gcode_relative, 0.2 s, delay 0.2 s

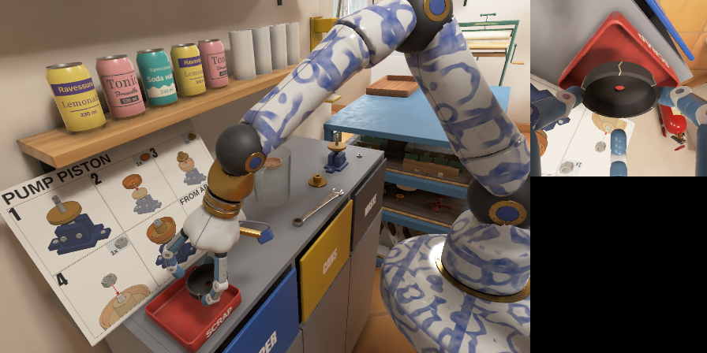R 433 400 90, 30 31 -90, -35 92 21, 65, tips 0 -47 147, 41 26 147, -22 13 143. Base. Camera 62 588 485, 61 -64 -48, -75 -66 -8

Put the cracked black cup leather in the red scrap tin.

G91 G1 X7.5 Y6.2 Z-6.6 A0.0 B0.0 C0.0 S50.4
